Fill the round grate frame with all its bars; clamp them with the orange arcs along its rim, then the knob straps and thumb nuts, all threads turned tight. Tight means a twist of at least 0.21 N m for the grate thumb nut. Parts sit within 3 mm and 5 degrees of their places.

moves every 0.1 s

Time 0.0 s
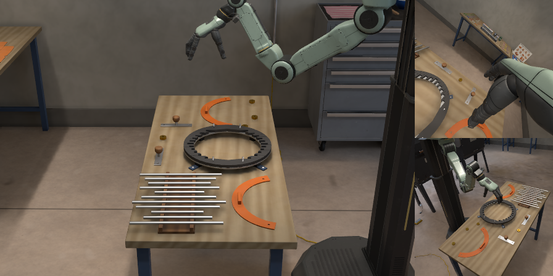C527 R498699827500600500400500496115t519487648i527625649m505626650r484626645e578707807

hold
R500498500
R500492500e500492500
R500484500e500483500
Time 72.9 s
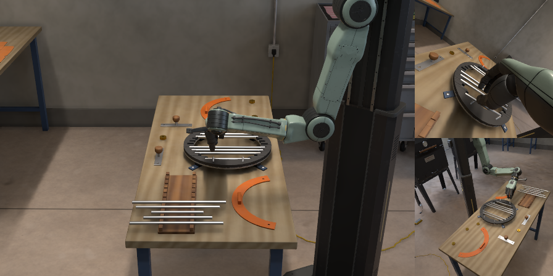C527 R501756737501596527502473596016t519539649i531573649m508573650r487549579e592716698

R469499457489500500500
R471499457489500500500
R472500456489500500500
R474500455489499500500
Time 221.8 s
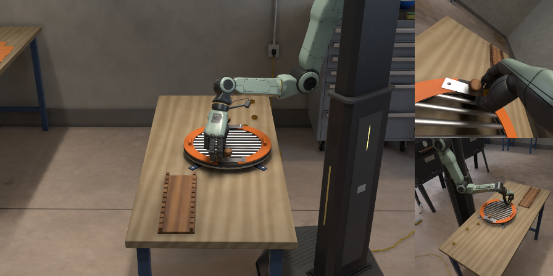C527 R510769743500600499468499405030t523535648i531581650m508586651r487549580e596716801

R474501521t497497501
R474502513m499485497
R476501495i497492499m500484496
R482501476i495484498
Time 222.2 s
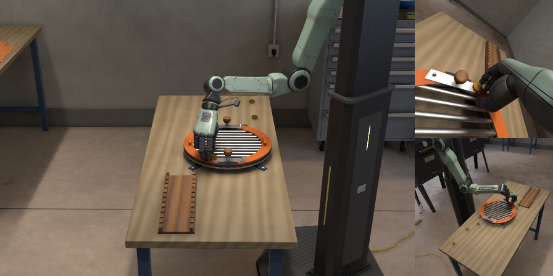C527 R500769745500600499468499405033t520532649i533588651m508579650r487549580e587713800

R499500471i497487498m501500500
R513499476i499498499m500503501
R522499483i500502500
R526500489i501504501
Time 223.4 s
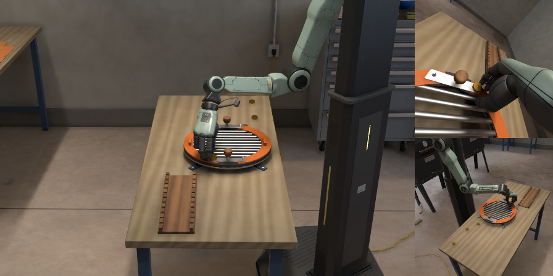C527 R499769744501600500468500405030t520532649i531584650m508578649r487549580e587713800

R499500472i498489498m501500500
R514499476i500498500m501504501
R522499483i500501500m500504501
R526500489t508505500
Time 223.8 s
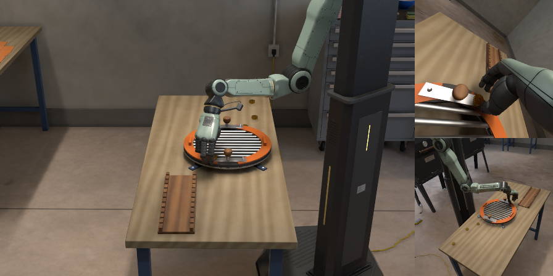C527 R502769736499600500467500405038t502523647i530579650m508580650r487549580e588713798

R527500506t515510500
R524501523t519516500
R504500528t512512499
R485501526t503501500
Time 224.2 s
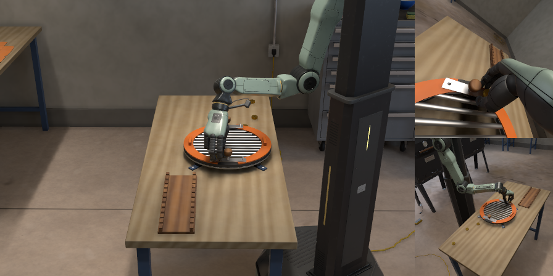C527 R510769743500600499468499405029t521535648i530580649m509586651r487549580e595716801

R474502521t499497501
R472502515m498485497
R480500502m499482496
R493500489501501501500t499499500i496485498m500490497
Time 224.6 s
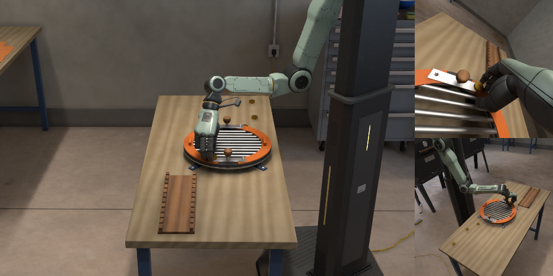C527 R501769746500600499468500405032t520532649i532589651m508578649r487549580e588714801

R503500487501493501500i497485498m500501500
R505499492500485500500i498489498
R505499497500481500500i499491498
R504500499500480500500
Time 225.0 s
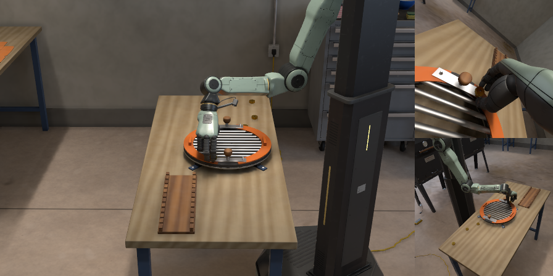C527 R502769742500600500489500401029t520532649i530579650m508580650r487549580e584712799

R504500500500481500500
R503499500500482500500i500495499
R503500500500486499500
R501500500500490499500i500497500
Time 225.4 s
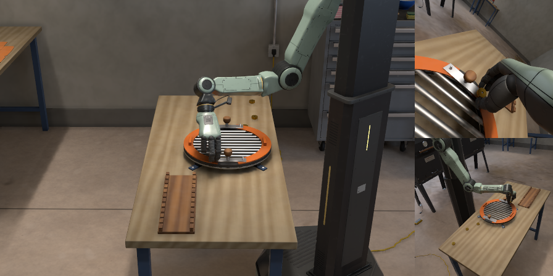C527 R504769742500600500513500401028t520532649i530576649m508580650r487549580e578709797

Ri500499500
hold
Ri500501500
Ri500501500
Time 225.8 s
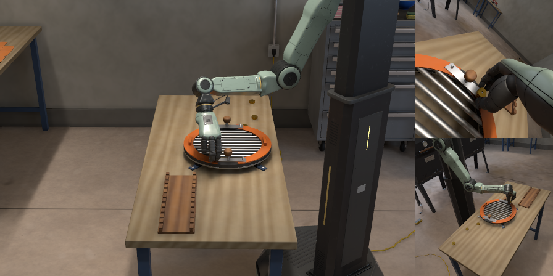C527 R504769742500600500515500401028t520532649i530577649m508580650r487549580e576709796

Ri500502500
R500500500
Ri500502500
hold
Rt500502500i500500501m500499500
R501500501t500505500i500497500m500496500
Ri500496500
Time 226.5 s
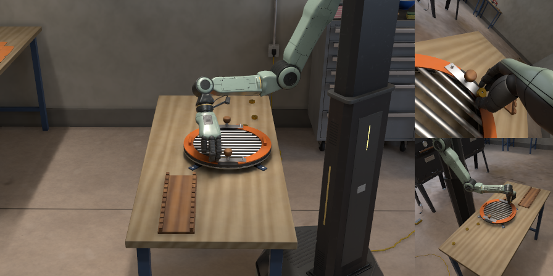C527 R504769742500600500515500401028t520533649i530580650m508580650r487549580e576709796

R501500501t500504500i500495500m500495500
Rt500504500i501500500m500501500
Rt500509497i500496498m500496498r500500499
Rt502519494i499491497m500490496r500500496
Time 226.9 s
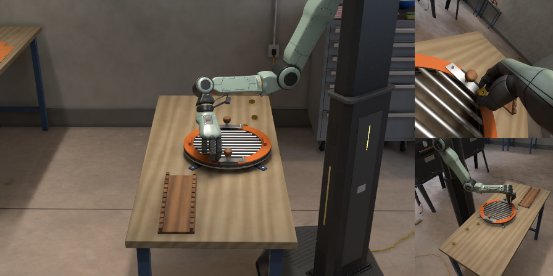C527 R504769742500600500515500401020t519538648i531576649m508578650r487549579e576709797

Rt503527490i498487496m499485494
R500499500500501501500t503525491r500500496
R500499500500507501500t503526490i498487496r500500497
R500499500500513500500r500500497
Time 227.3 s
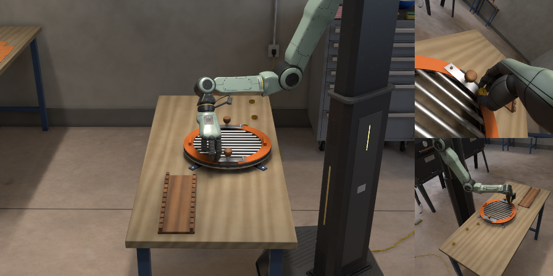C527 R504769742500600500508500400018t518539648i532575649m507577649r487549574e578710797

R500499500500516500500r500500497
R500499500500517500500t505526491i497488496m500485494r500501497
R500499500500517500500
R500499499500517500500t508526491r500501497
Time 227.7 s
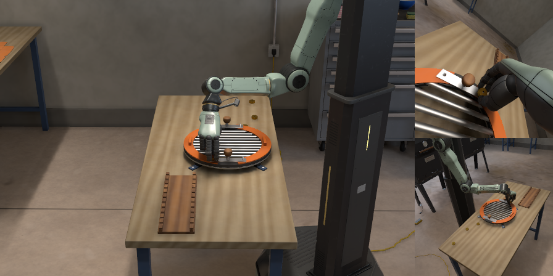C527 R504769742500600500483500401018t516539648i532574649m507577650r487550571e585713799

R499500499500517501500
R499500500500517501500
R499499500500517500500t510527490r499502498
R498500500500517500500
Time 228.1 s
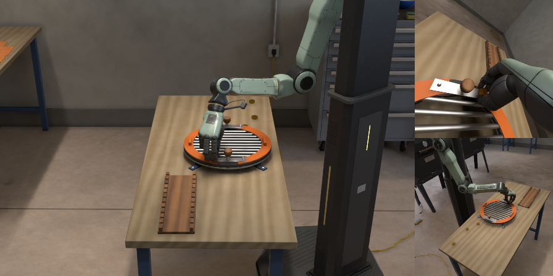C527 R505769742501600500459500409017t519539648i531573649m508577650r486551568e592715800

R498500500500517501500
R498499501500517501500
R498499501500517500500
R497500501501518500500
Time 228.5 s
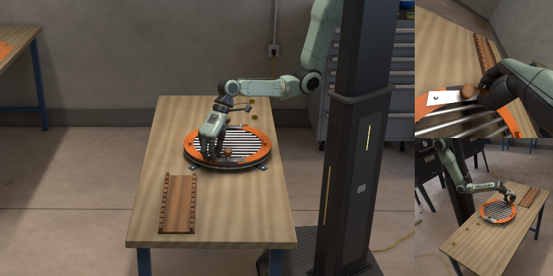C527 R505769742500600500438500421017t519539648i531573649m508578650r486552567e598716801

R497500501501518501500
R498499501500516501500
R498500501500510500500
R498500501
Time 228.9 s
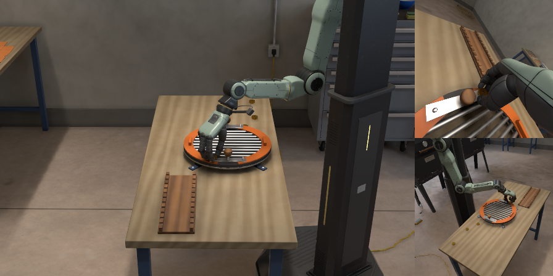C527 R505769742500600500425500434018t518538648i531574649m508577650r486552567e602717802

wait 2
R500500500500500500500
Rt509527490m499484493
R499500501
hold
R500500500500500500500
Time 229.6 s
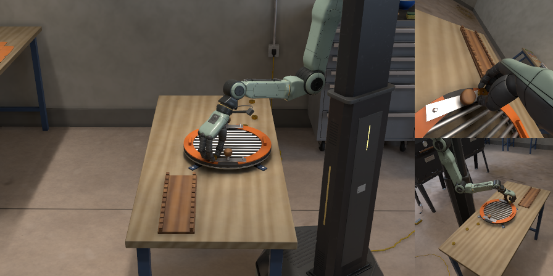C527 R505769742500600499425500433018t518538648i531574649m508577650r486552567e602717802

hold
R500500500
hold
Rt502524491
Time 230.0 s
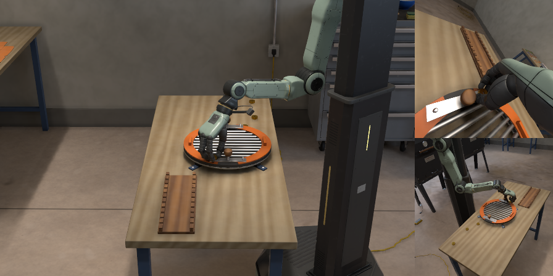C527 R505769741500600499426499433016t525540648i530573649m508577650r486552567e602717802

hold
Rt500515495i499494498m500490496
R499500502501502500500t500503500i500499500m500498500
R498500502t500499500i500501500m500501500
hold
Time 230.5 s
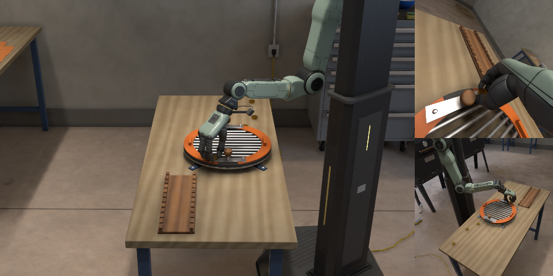C527 R504769741500600500425500434020t525538648i531575649m508578650r486552567e602717802

Rt500500499i500501499m500501499
Ri500501500
Rt499497500i499503500m500504500
Rt496491500i499508500m500506500r500498505
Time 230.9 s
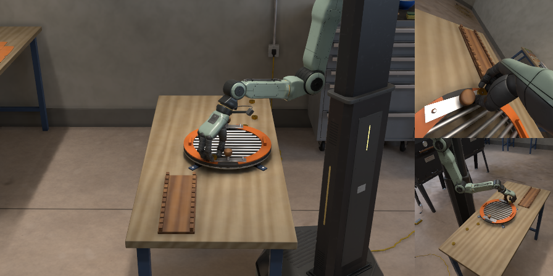C527 R504769742500600500424500435025t525535648i531578649m508581650r486552567e602717802

Rt494489500i499510500r500499506
Rt495494500i500507501m500502500r501499506
Ri500501501r501499506
Rr500499506
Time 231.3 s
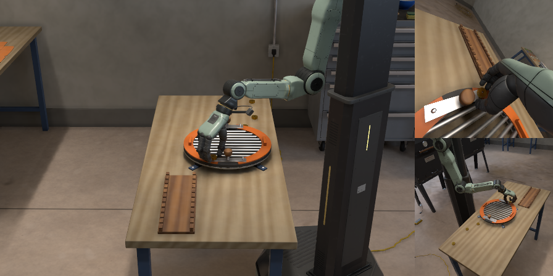C527 R504769742500600500424500435038t520527648i530585650m508584650r487550576e602717802

R500496500r500498505
R500488500
R500478500
R500467500
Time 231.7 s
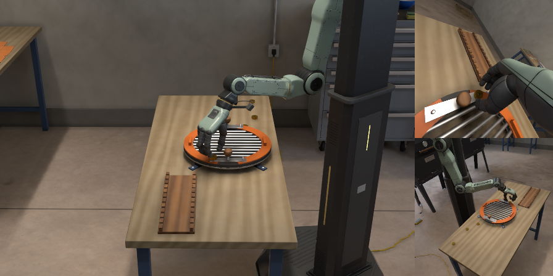C527 R504764742500600500424500434038t520528648i530584650m508584650r487548580e601717801

R500462500
R500469500
R500480500
R500491500
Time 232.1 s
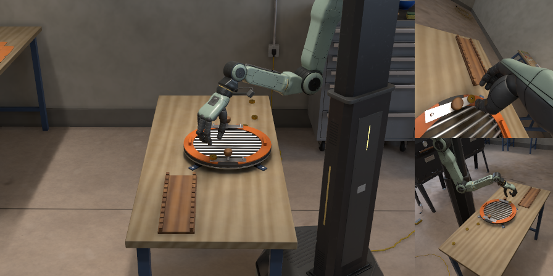C527 R504750742500600500424500434038t520528648i530584650m508584650r487548580e599716800

hold
hold
B498500498
B489500488
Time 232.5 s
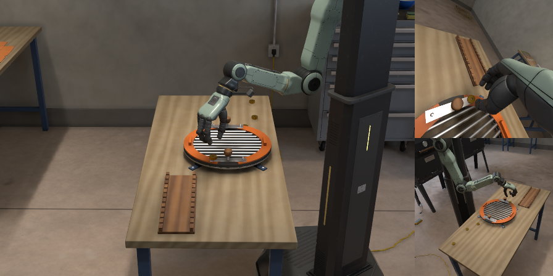C527 R504750741500600500424500434038t520528648i530584650m508584650r487548580e599716800

B476501473
R502499499 B463502453
R503499498 B455503440
B450504436
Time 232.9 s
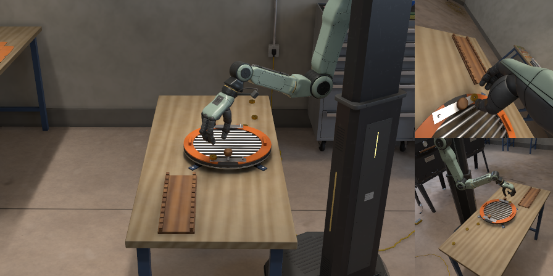C527 R509750742500600500418500443038t520528648i530584650m508584650r487548580e607716791

R500500500 B450504437
B454504443
B463504454
B475503469
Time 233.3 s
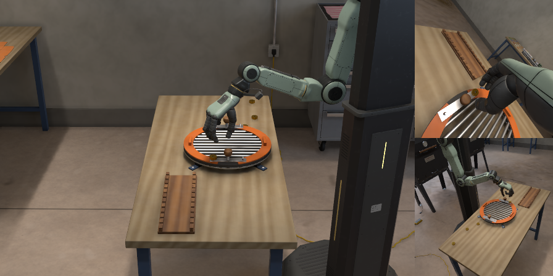C527 R512750744500600500410500457038t520528648i530584650m508584650r487548580e618716777

B489502486
R499500501
hold
hold
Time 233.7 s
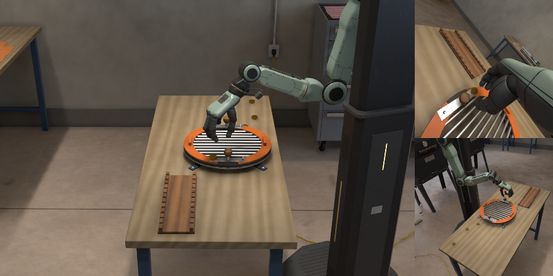C527 R512750746500600500409500458038t520528648i530584650m508584650r487548580e619716775

hold
hold
hold
hold
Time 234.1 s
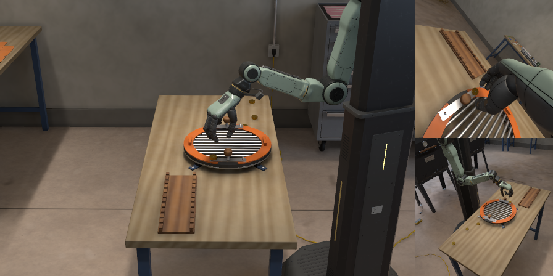C527 R512750745500600500409500458038t520528648i530584650m508584650r487548580e619716775

hold
hold
R502495506500501500500 B500500500
R505491516500503500500
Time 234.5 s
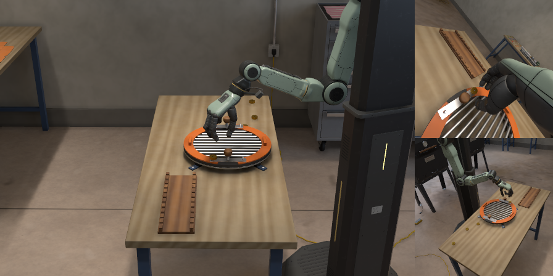C527 R512749747500600500409500459038t520528648i530584650m508584650r487548580e619716775

R508491531500505500500
R511494544500507500500
R513497551500508500500
R513499553500508500500
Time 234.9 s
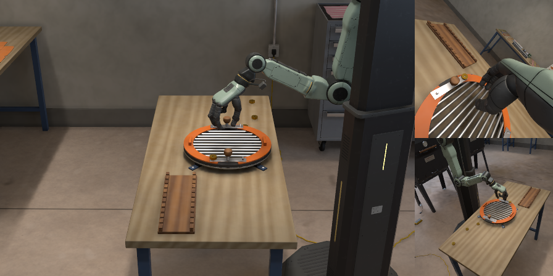C527 R518746766499600499405499469038t520528648i530584650m508584650r487548580e625717778

R513500553501509499500
R514500554501509499500
R513500554501509500500
R513501554501509500500
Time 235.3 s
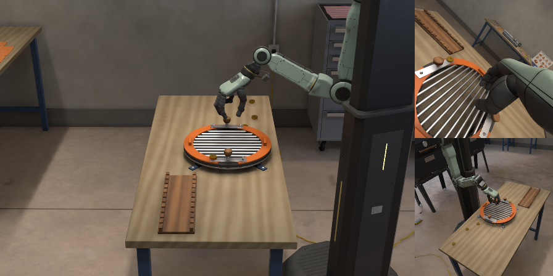C527 R524746789499600499402499482038t520528648i530584650m508584650r487548580e631718780

R513500554501509499500
R513500554501509499500
R513500554501509500500
R513500555501510500500
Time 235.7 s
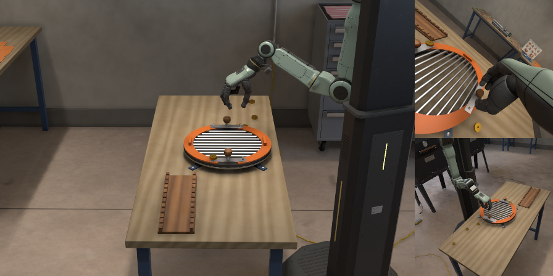C527 R530746813500600499400499496038t520528648i530584650m508584650r487548580e632718782

R513500554501510500500
R513500554501509499500
R513500554501509499500
R513500554501509500500
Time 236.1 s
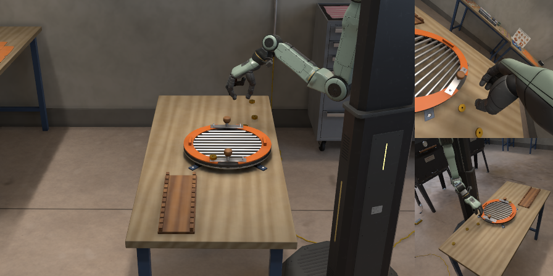C527 R536746837499600499400500510038t520528648i530584650m508584650r487548580e629718786

R513500554501509500500
R513500555501509499500
R513500554501509499500
R513499554501509500500
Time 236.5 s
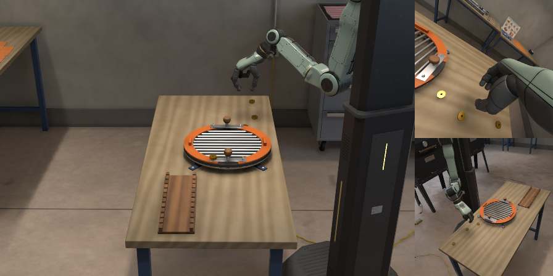C527 R542746860500600499403500523038t520528648i530584650m508584650r487548580e626716794

R513499554501509500500
R513500554501509499500
R513503554501509499500
R513506553501509500500
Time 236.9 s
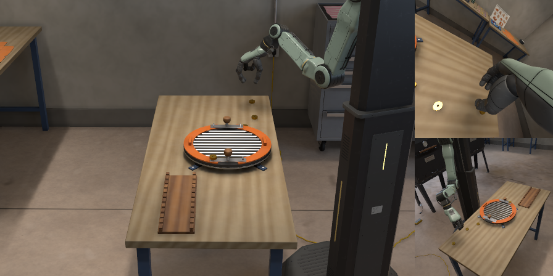C527 R549747884500600499407500536038t520528648i530584650m508584650r487548580e622713806

R512515550501509500500
R511525545501508500500
R508535533501506500500
R505540521
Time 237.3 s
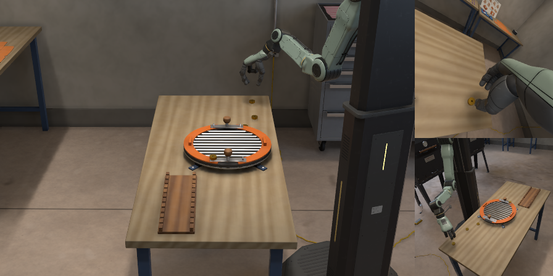C527 R553757900500600499411500545038t520528648i530584650m508584650r487548580e621710816

R502536510501502500500
R500525504
R499513500
hold
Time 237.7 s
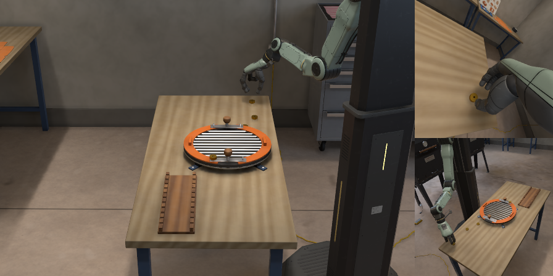C527 R553768903500600500411500546038t520528648i530584650m508584650r487548580e620709817

hold
hold
hold
R500507500
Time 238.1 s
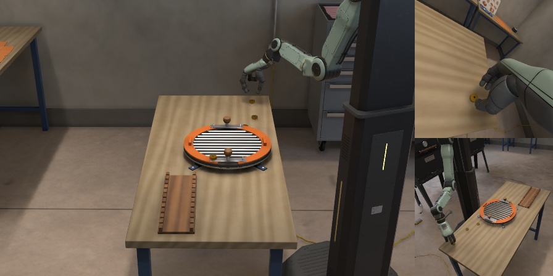C527 R553769903500600500411500546038t520528648i530584650m508584650r487548580e620709817

R501515499
R501522499
R501525499
R500521500501500500500
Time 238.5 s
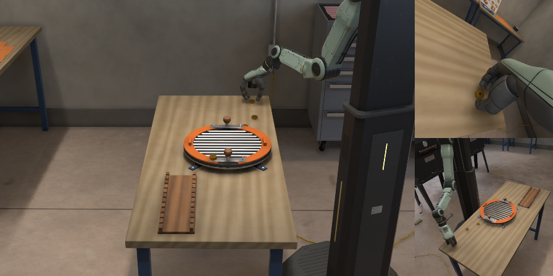C527 R554778903500600500411500546038t520528648i530584650m508584650r487548580e620709817

R500514500
R500507499
hold
R500500500
Ri501500500
